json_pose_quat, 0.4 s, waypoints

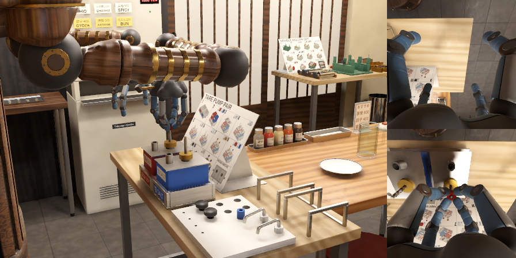R 520 233 199, 0 2 -100, 70 71 1, 18, tips 0 -19 178, 20 0 178, 0 19 177, -18 2 177. L 498 571 194, 1 -1 -100, -70 71 -1, 176, tips 0 98 179, 97 0 179, 0 -98 179, -98 0 179. Base. Camera -25 -1191 639, 39 87 -29, 91 -42 -2
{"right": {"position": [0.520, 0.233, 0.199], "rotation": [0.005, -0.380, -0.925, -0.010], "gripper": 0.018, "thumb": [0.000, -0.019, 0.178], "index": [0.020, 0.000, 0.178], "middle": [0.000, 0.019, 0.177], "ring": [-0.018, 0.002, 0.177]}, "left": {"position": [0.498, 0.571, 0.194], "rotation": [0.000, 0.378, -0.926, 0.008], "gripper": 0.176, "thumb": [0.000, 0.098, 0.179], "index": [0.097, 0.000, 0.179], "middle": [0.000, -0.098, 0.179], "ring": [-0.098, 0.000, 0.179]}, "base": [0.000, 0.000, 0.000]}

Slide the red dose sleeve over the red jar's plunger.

{"right": {"position": [0.521, 0.231, 0.191], "rotation": [0.001, -0.380, -0.925, -0.001], "gripper": 0.003, "thumb": [0.000, -0.014, 0.175], "index": [0.010, 0.000, 0.174], "middle": [0.001, 0.011, 0.174], "ring": [-0.009, 0.002, 0.173]}, "left": {"position": [0.498, 0.570, 0.194], "index": [0.098, 0.000, 0.179], "middle": [0.001, -0.098, 0.179], "ring": [-0.098, 0.001, 0.179]}}
